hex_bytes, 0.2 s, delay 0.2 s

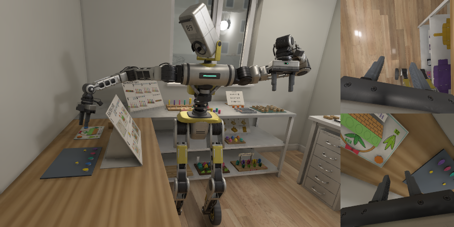R -496 388 1013, -15 96 -22, 88 3 -48, 36. L 505 111 815, -4 94 -34, -99 0 11, 60. Base. Camera 495, 1 29 96, 100 -4 0

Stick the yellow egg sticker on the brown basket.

66E9A985C7BB813715AC4800800800800800800756800800800
